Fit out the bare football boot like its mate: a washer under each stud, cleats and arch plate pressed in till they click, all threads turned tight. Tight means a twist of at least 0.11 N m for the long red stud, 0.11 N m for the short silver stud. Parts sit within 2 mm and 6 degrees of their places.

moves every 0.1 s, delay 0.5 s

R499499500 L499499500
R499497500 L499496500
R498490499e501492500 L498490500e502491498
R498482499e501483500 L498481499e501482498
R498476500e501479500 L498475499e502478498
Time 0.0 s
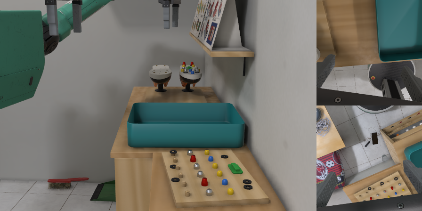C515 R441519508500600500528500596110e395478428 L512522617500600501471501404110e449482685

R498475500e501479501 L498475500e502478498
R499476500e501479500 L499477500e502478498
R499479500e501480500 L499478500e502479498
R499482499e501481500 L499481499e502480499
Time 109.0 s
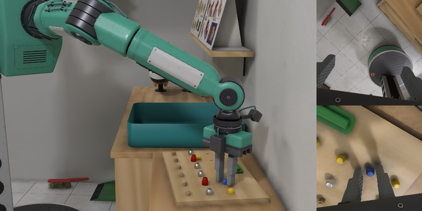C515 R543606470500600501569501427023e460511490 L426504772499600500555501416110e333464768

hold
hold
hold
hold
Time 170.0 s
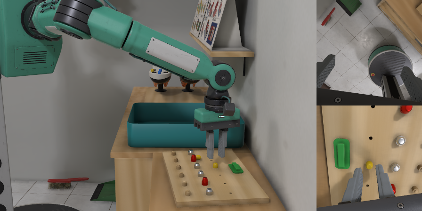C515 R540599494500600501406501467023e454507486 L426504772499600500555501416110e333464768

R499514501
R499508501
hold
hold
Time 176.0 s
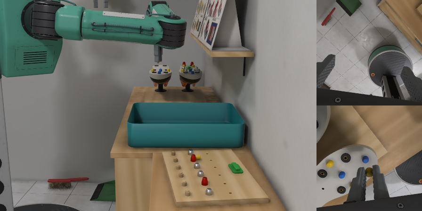C515 R499560680499600499454499411012e509522593 L426504773499600500555501416110e333464768

R498511541501494500500
R500517522501495500500
R501519506501497499500
R502512499501498500500
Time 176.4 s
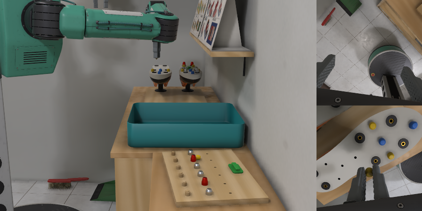C515 R497559705499600499463499407012e504520613 L426504773499600500555501416110e333464768

hold
R500500498
hold
hold
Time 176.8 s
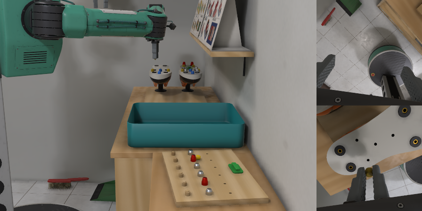C515 R496565724499600499471499404012e495521631 L425504773499600500555500416110e333464768

hold
R501499497
R501499497
R500499497
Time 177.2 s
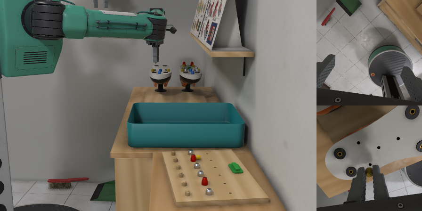C515 R496567724499600500473499404012e495522631 L426504773499600500555501416110e333464768

hold
hold
R499505498
R499511498
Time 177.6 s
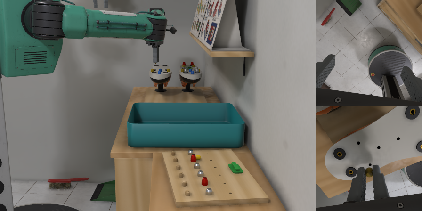C515 R497567724499600500473499404012e495522630 L426504773499600500555501416110e333464768

R499510498
R500507499
R500509499
R499511498
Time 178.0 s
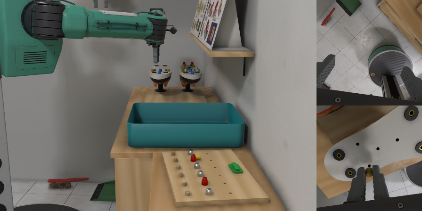C515 R497567724499600500473500404012e495522630 L426504773499600500555501416110e333464768

R499512498
R499515498
hold
R500513498
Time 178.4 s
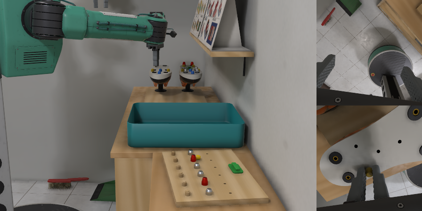C515 R497572724499600500473499404012e495524630 L426504773499600500555501416110e333464768

R500506498
R500499498
R500497498
hold
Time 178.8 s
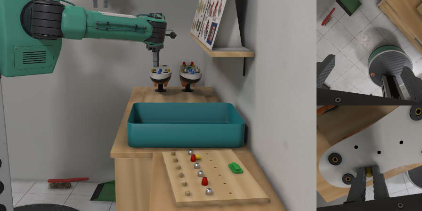C515 R497573724500600501473501404012e495525630 L425504772499600500555501416110e333464768

hold
hold
R499499498
hold
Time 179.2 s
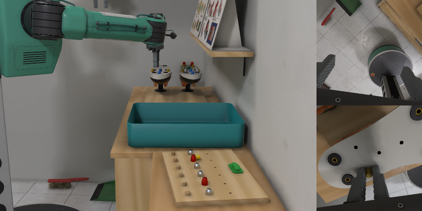C515 R497573724499600499473499404012e495525630 L426505773499600500555501416110e333465768

hold
hold
hold
hold
hold
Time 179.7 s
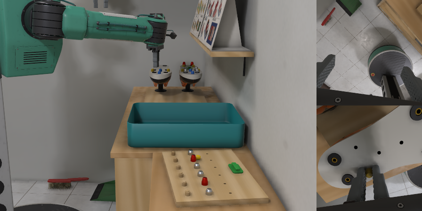C515 R497573724499600500473500404012e495525630 L426504773499600500555501416110e333464768

hold
R499499498500500500511
hold
hold
R500499499
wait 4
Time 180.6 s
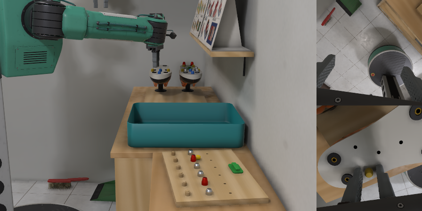C515 R496573724499600500473500404023e495525630 L426504772499600500555501416110e333464768

R500496498
R500484498
R500472495
R498468479
R497473460
R498483445500499500500
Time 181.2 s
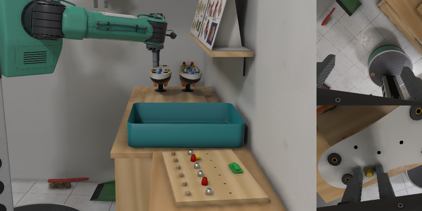C515 R497573724499600500473500404023e495524630 L426504773499600500555501416110e333464768

R497492436
R496499434500499501500
R495502434
R495503433500499500500
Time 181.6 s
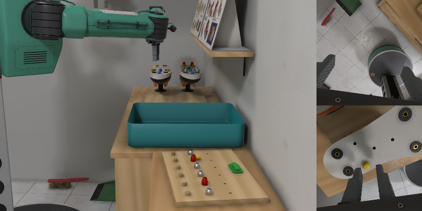C515 R496562718500600500473500404023e500519622 L425504773499600500555500416110e333464768

R495503433499498500500
R495503433
R496504433499499501500
R496504433500499501500
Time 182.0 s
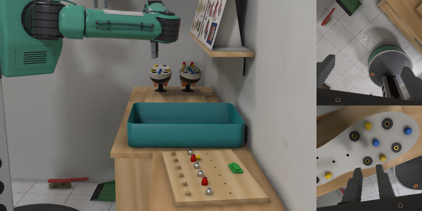C515 R495559691500600501474501403023e509522596 L426504772499600500555501416110e333464768

R496503433
R495503433499499500500
R495504434499498500500
R495504434
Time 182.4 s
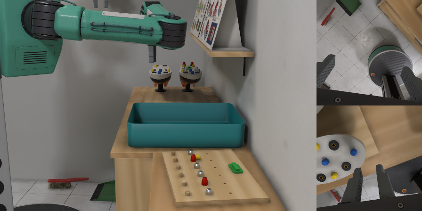C515 R493561662500600501476501403023e510524568 L426504773499600500555500416110e333465768

R496503433
R496503434499499500500
R495503435
R495503435500499500500
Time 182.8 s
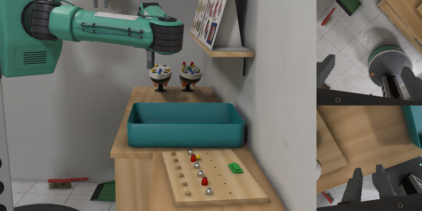C515 R492562633501600501478501403023e502523537 L426504772499600500555501416110e333464768

R496502435500498500500
R498503435
R500505435499499500500e432479463
R504507435499499500500e435482472
